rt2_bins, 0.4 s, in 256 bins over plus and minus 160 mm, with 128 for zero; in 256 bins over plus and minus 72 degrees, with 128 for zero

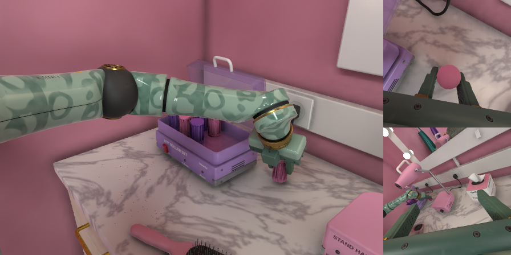R 458 -430 324, 76 61 -21, 51 -77 -38, 110. L 725 224 48, 49 15 -86, 27 -96 -1, 35. Camera 195 -117 446, 55 71 -44, 78 -62 -2

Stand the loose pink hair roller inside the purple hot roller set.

0 128 128 128 128 128 128 0 128 127 191 128 128 128 194
